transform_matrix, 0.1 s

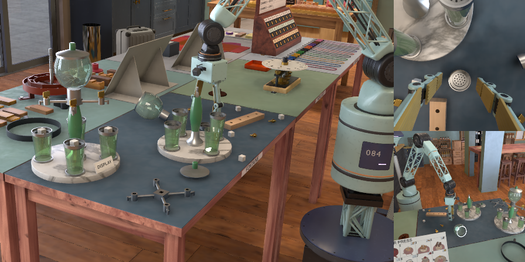R 258 -697 41, -1 0 -100, -66 -75 0, 91. Camera 2210 -548 738, -93 -9 -36, -11 99 5
matrix: 0.749 -0.663 -0.006 0.258 -0.663 -0.749 0.000 -0.697 -0.005 0.004 -1.000 0.041; gripper: 0.091

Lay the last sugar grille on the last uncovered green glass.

matrix: 0.748 -0.663 -0.005 0.257 -0.663 -0.748 -0.002 -0.697 -0.002 0.005 -1.000 0.033
